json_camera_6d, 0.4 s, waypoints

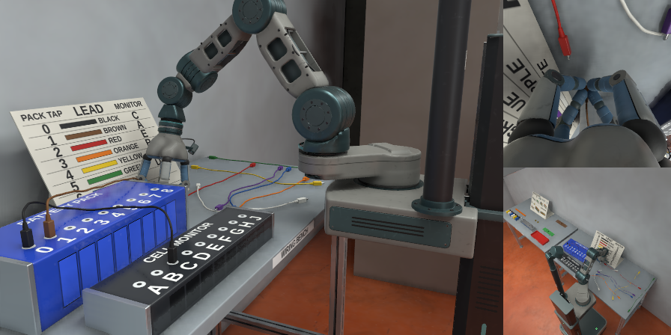R -222 76 1096, -13 99 -2, 21 1 -98, 10, tips 0 -16 153, 13 0 152, 0 13 152, -12 0 152. Base. Camera 360, -1 -97 -23
{"arm": {"position": [-0.222, 0.076, 1.096], "rotation": [0.968, 0.131, 0.214, 0.215, 0.009, -0.977], "gripper": 0.010, "thumb": [0.000, -0.016, 0.153], "index": [0.013, 0.000, 0.152], "middle": [0.000, 0.013, 0.152], "ring": [-0.012, 0.000, 0.152]}, "base": [0.000, 0.000, 0.000]}

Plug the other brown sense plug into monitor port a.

{"arm": {"position": [-0.229, 0.085, 1.088], "rotation": [0.965, 0.132, 0.226, 0.229, -0.001, -0.974], "gripper": 0.031, "thumb": [0.000, -0.025, 0.158], "index": [0.025, 0.000, 0.158], "middle": [0.000, 0.025, 0.158], "ring": [-0.025, 0.000, 0.158]}, "base": [0.000, 0.000, 0.000]}
